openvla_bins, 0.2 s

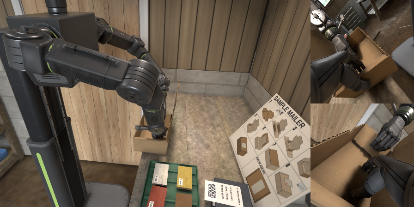R 6 179 931, -1 87 49, 19 -48 86, 59, tips 13 3 104, 16 74 105, 3 76 105, -11 77 102, -23 78 91. L 10 80 1038, -2 87 48, 12 -48 87, 32, tips 13 -17 104, 18 -60 105, 3 -62 105, -10 -63 102, -23 -61 91. Base. Camera 1440, 2 -88 -48

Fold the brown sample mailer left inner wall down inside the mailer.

128 128 128 128 128 128 191 128 128 128 128 128 128 128 128 128 128 128 128 128 128 128 128 128 130 128 128 128 18 128 125 127 128 131 128 128 130 128 128 128 128 128 129 128 128 128 128
